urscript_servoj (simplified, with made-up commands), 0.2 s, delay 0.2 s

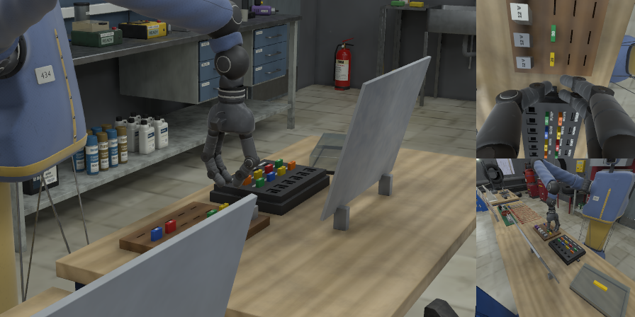R joints 122 38 -122 116 -68 18 0, 687 -202 92, -1 1 -100, -97 26 1, 12, tips 0 -18 177, 15 17 178, -15 17 178. Torso joints 599. Base. Camera 1140 -1853 624, -25 93 -27, 97 26 1
servoj([2.1358, 0.6615, -2.1375, 2.0310, -1.1928, 0.3122, -0.0043])
rq_move(235)
set_thumb([0.000, -0.018, 0.177])
set_index([0.015, 0.017, 0.178])
set_middle([-0.015, 0.017, 0.178])
set_torso([0.599])
set_base([0.000, 0.000, 0.0000])

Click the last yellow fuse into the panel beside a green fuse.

servoj([2.1162, 0.7295, -2.1808, 2.0404, -1.1903, 0.2564, -0.0701])
rq_move(233)
set_torso([0.598])
set_base([0.000, 0.000, 0.0008])
